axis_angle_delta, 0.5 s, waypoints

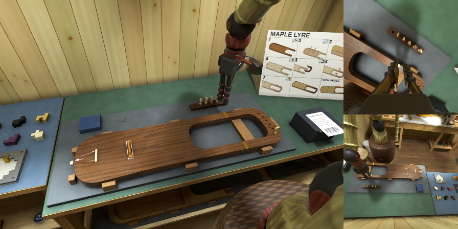R 549 -32 124, -1 0 -100, 63 -77 0, 13. Camera -37 298 622, 72 -14 -68, -19 -98 0

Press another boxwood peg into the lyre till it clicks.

position: 6.9 6.3 -1.2; rotation: 0.00 -0.02 -1.00 23.3
